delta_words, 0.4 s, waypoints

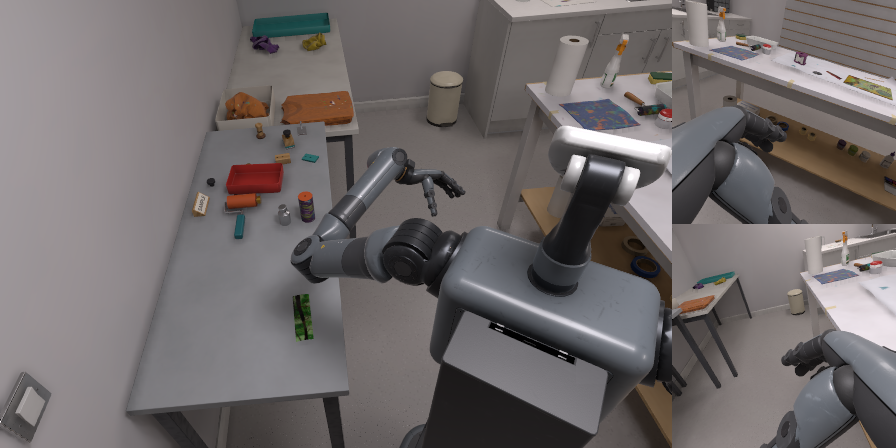R 765 813 601, -71 67 22, 29 0 96, 96, tips 17 -13 122, 29 106 123, 6 107 125, -18 107 121. L 269 811 913, 50 67 -54, -73 0 -68, 96, tips 17 13 122, 29 -106 123, 6 -107 125, -18 -107 121. Base. Camera 1873, -4 69 72, 100 6 0

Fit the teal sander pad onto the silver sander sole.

R near 2 tipaway 0t500500500i500500500m500500500r500500500 L right 1 up 1 near 1 tipaway 0i500500500m500500500 B528501525
